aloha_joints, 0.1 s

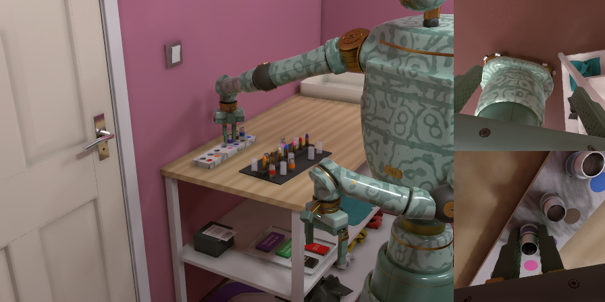R joints 62 52 123 41 -56 -86 36, 171 -773 40, 0 1 -100, -93 37 0, 21. L joints 26 -5 -44 89 63 -136 97, 385 -4 17, 0 0 -100, 0 -100 0, 110. Torso joints 371. Base. Camera 1239 897 801, -49 -78 -38, -84 55 -4
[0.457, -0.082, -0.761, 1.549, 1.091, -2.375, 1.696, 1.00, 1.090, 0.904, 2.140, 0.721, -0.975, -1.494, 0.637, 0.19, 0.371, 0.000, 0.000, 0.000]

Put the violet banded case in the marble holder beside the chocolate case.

[0.457, -0.082, -0.761, 1.550, 1.092, -2.376, 1.696, 1.00, 1.094, 0.902, 2.138, 0.726, -0.975, -1.494, 0.635, 0.28, 0.371, 0.000, 0.000, 0.000]
